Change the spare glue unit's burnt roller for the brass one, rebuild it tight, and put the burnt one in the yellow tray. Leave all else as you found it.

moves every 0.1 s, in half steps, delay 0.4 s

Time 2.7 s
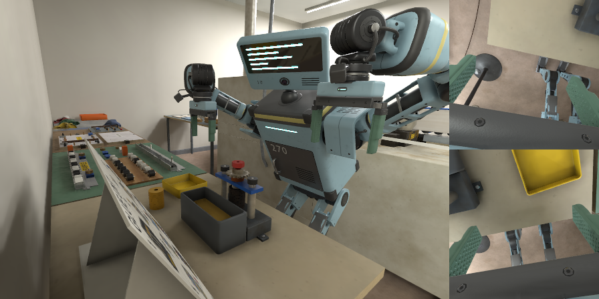C515 R485541453500600500443500582110e478499528 L565529366499600500443500582110e639489384

hold
R500494500e495510496 L500494500
R500480500e490520492 L500480500e503474508
R501462502498500501500e490516488 L501464502498500501500e503452512
R501450502e494506487 L501450502e503442515
R503442501e501498483 L501440502e500440514
R502446499e505490485 L500446500e499444513
R500456500e505482490 L500456500e502448511
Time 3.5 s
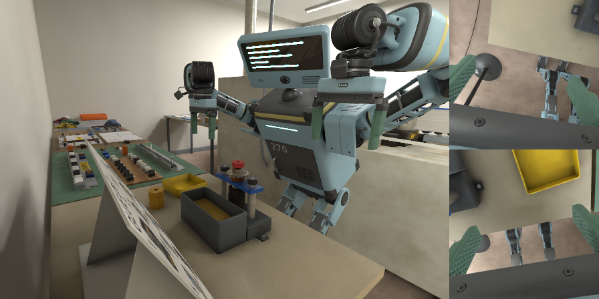C515 R485535453499600499443500582110e476502527 L565523366499600499443500582110e639484385

R500460500e506482491 L501460502e503450508
R500458500e510482489 L500458500e501446509
R499464498e511486491 L499464498e499446510
R497480499e511488495 L499478498e499454506
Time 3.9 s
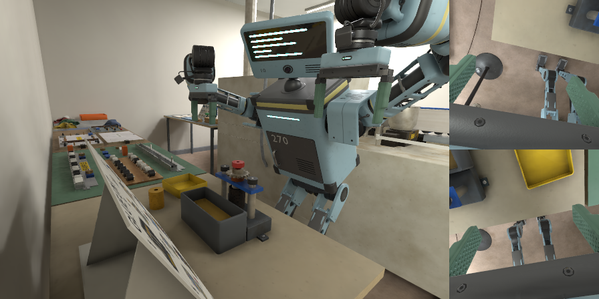C515 R485525453499600499443500582110e477499524 L565513366499600499443500582110e639471388

R497498499502500499500 L496496498502500499500e496476501
R499506498
L499506498
hold
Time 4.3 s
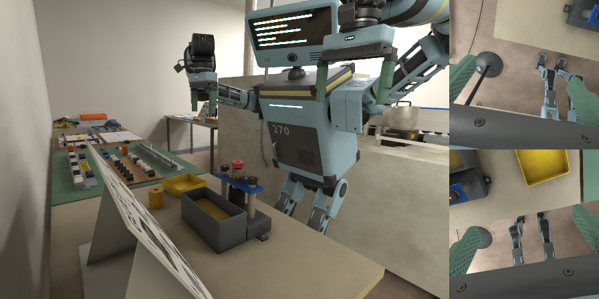C515 R485518453499600499443500582110e479496522 L565505366499600499443500582110e639460390

hold
hold
hold
L502500496498500501500
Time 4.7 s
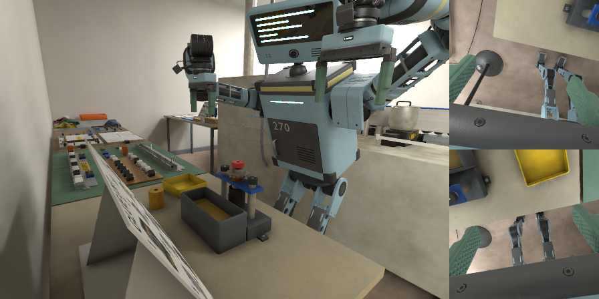C515 R485519453500600500443500582110e479496522 L565506366500600500443500582110e638459389

L507500493496502501500
L511498491493504500500
L513498487491504501500
L515500483488504500500
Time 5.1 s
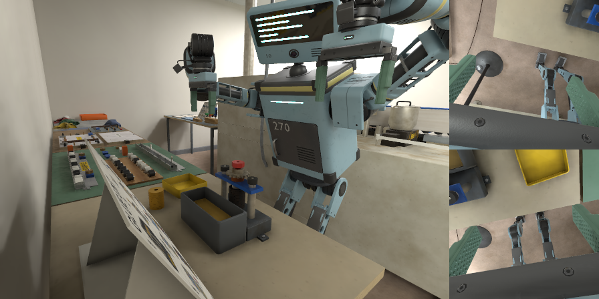C515 R485518453500600500443500582110e479496522 L565506366499600499443500582110e639460389

L519500481486506500500e522496507
L522498479482506502500e525496510
L522496476479508501500e532500508
L526498474478510500500e532506505
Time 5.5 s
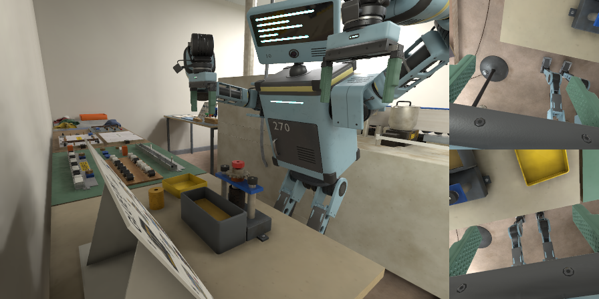C515 R485518453500600500443500582110e479496522 L568506362499600492446506584110e642460390

L526496471477510501500e533506507
L526496471475512502500e536510508
L526494471472516501500e539512508
L525492472471516500500e540514507
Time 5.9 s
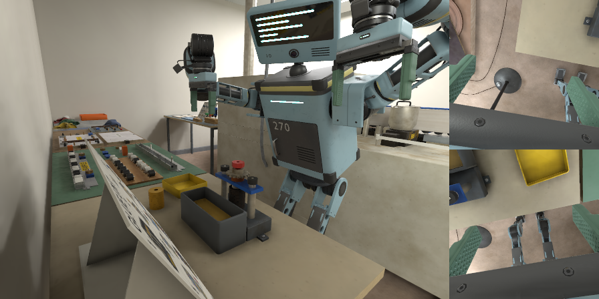C515 R485518453500600500443500582110e479496522 L573505358497598479450517585110e648460391

L523492473469518501500e540516507
L519490474467520500500e543520508
L515490476467522500500e540524507
L510486482466524499500e540526507
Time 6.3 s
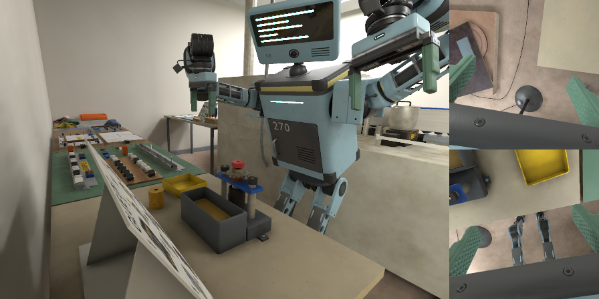C515 R485518453500600500443500582110e479496522 L578504352493591460459534585110e656463393

L504482488462528501500e540530507
L497480495460530500500
L489476502458532501500
L477470505456534502500e533540500
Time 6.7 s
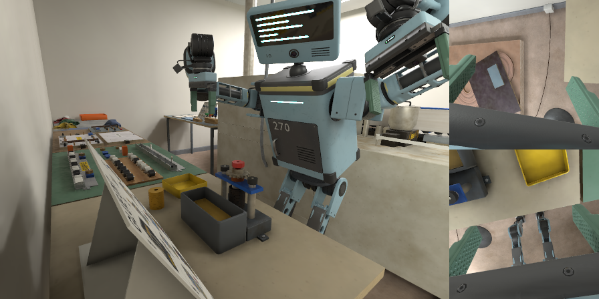C515 R485518453500600500443500582110e479496522 L581502347484579441473555579110e665468394

L464460507452540503500e528542499
L449450507448546505500e522548493
L438440504445550507500e516554487
L434432505441552508500e509554485
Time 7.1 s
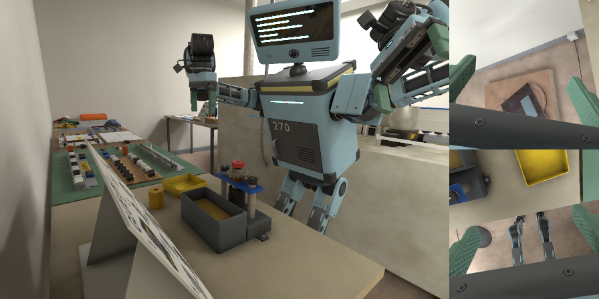C515 R485518453500600500443500582110e479496522 L578495347463553424492580560110e673476395

L437434513439550506500e501554483
L439434523436546504500e498550482
L442440535433544503500e490548480
L445444548429544501500e487548480
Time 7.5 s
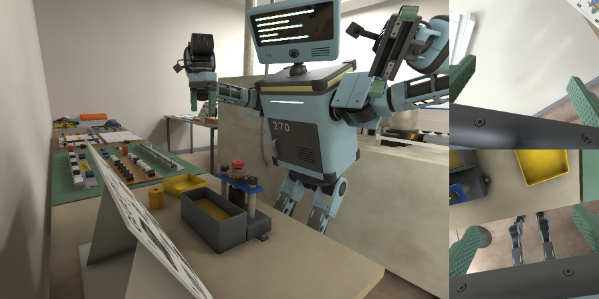C515 R485518453500600500443500582110e479496522 L566484348436523426503596527110e677487392

L449452562426542500500e482542480
L451464575423540500500e480538480
L455474589421538499500e473534477
L458488597421536499500e471534478
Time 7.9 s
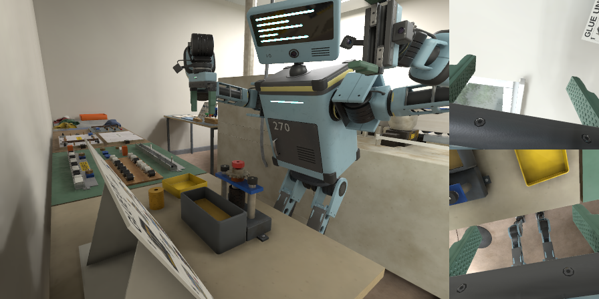C515 R485518453500600500443500582110e479496522 L553470358412486454501595469110e675498388

L462500603417536501500
L467520607416536500500
L473532608415536501500
L479544607415536501500e460516478
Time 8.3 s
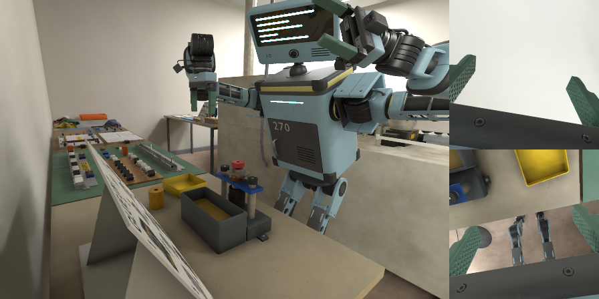C515 R485518453499600500443500582110e479496522 L545465375405471489488568427110e670505384

L484560604417538501500e456510481
L490570598417538501500e459508481
L495584587417538501500e460506483
L500590574420538502500e457500485
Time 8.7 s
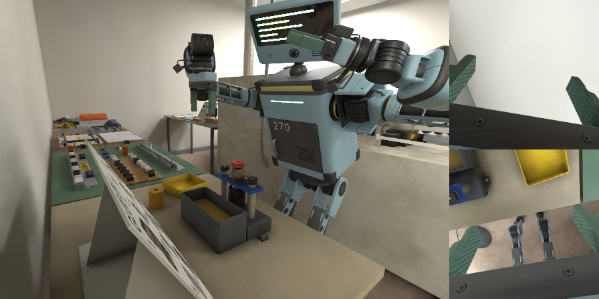C515 R485518453500600500443500582110e479496522 L539474400410479537461505408110e662511379

L505594559422538501500e455498486
L509598547423538500500e458498487
L512598533427540498500e461494487
L514596517430540495500e462488489
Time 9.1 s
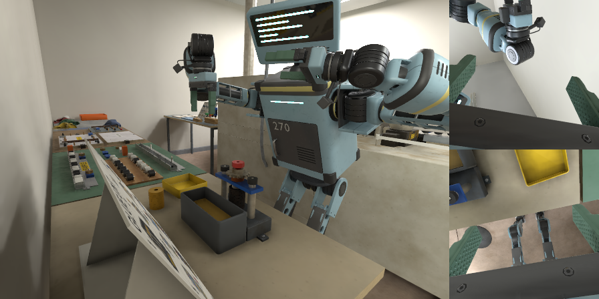C515 R485518453499600500443500582110e479496522 L538489416423505563440460431110e653512376

L517590504432538494500e463488491
L519584492436536494500e462484493
L519576481440534492500e465484494
L520566472443534489500e466480496
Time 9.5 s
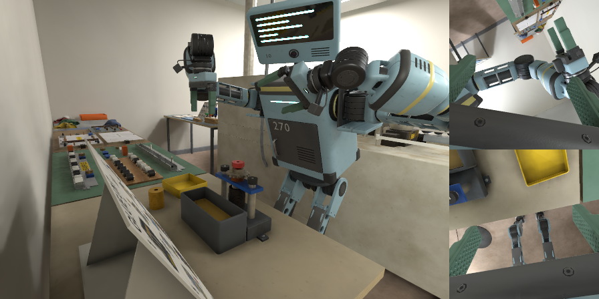C515 R485518453499600500443500582110e479496522 L541513423446548570426434488110e644511373

L519558466447532489500e469484496
L518548462452528488500e470482498
L519540459455526486500e473482499
L518530457458524487500e474480500
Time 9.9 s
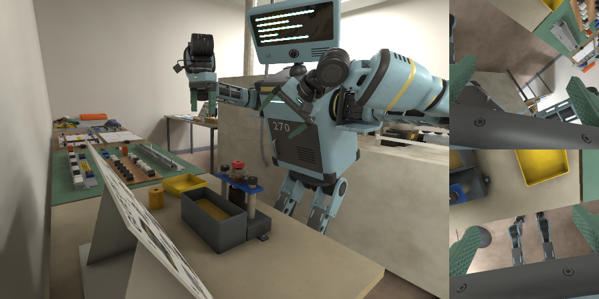C515 R485518453500600500443500582110e479496522 L545527419465575556425442531110e636507372

L515524457462522486500e478482500
L514518460465520487500e477484501
L514510462469516489500e484486501
L511506466473514489500e484486501
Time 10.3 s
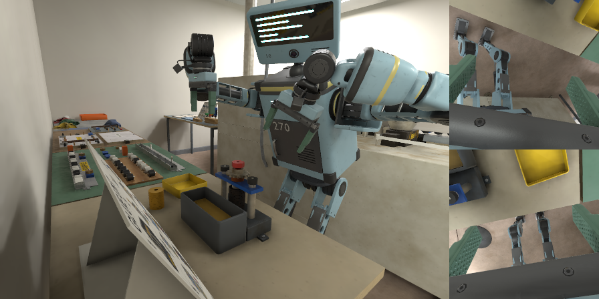C515 R485518453499600500443500582110e479496522 L549537409484594530432467565110e631503372

L512506471478512488500e488488500
L510500475482508490500
L506500480486506493500
L505500485490506495500
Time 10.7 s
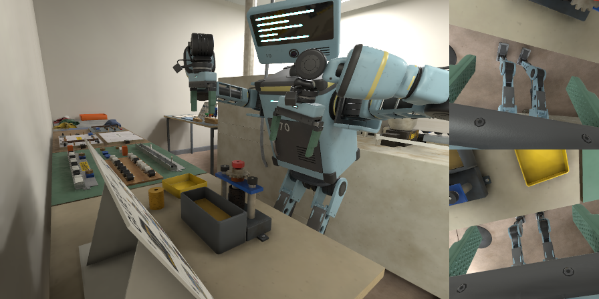C515 R485518453500600500443500582110e479496522 L552539401495599510439489578110e627500372

L503500491493504497500
hold
hold
L500500500
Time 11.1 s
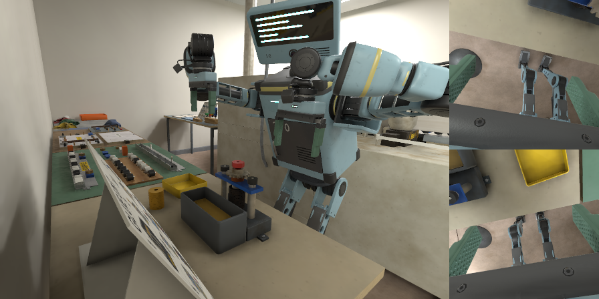C515 R485518453500600500443500582110e479496522 L553539397500600501442499581110e625499372

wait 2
B501501500
B502506500
B505512501
B507519501
B509524501
B511528501
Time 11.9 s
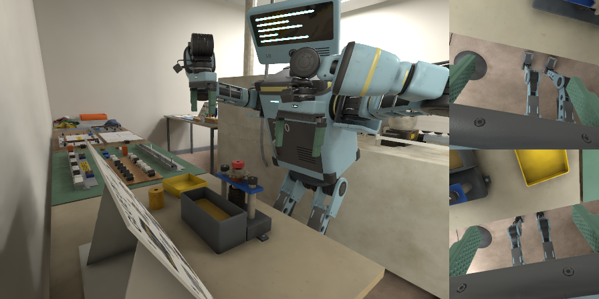C515 R485518452500600500443500582110e479496521 L554538396500600500443500582110e625499371

B513532501
B514534502
B514535502
B513535502
